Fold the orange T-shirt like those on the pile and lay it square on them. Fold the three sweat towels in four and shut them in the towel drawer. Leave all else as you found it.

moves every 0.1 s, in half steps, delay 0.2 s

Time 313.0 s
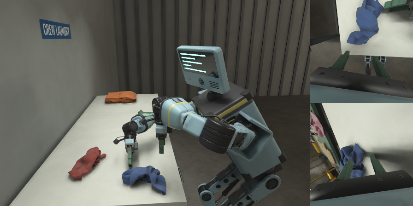C518 R463666495505571430496570571052e510631592 L507627469500600500511500599070e550579406

R502500501
R504500501 B501501500
R504500506 B502502500
R504500508 B503503500
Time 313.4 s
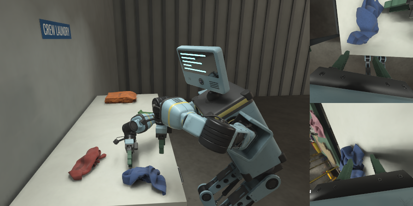C518 R463667495505571430496570571052e510631592 L507627469500600500511500599070e550579406

R507500511 B504505500
R511500512e501498522 B505506500
R512502515e502498526 B506507500
R513500517e503500528 B507509500
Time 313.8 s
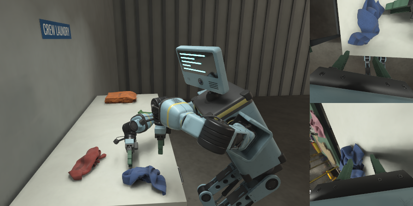C518 R463667495504571430496570571052e509631594 L506627467500600500511500599070e548579404

R514500520 B508510500
R516500520 B509510500
R518500521498500499500 B509510500
R519500524 B509511500
